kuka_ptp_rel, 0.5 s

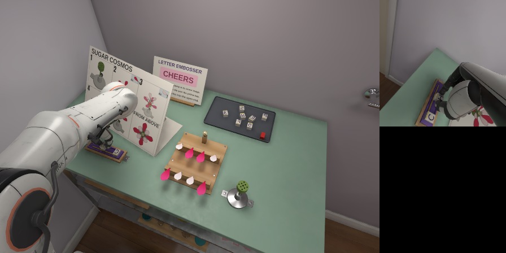R joints -18 15 108 28 62 -113, 513 290 942, 0 -1 -100, 3 100 -1, 5, tips 22 48 176, 22 85 178, 10 63 92, -15 60 82, -31 58 74. Torso joints 470. Base. Camera 194 -188 1634, 58 23 -78, 37 -93 0

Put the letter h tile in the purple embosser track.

PTP_REL {A1 0.15, A2 -0.02, A3 0.03, A4 -0.03, A5 0.10, A6 -0.16}
GRIP(0.0)
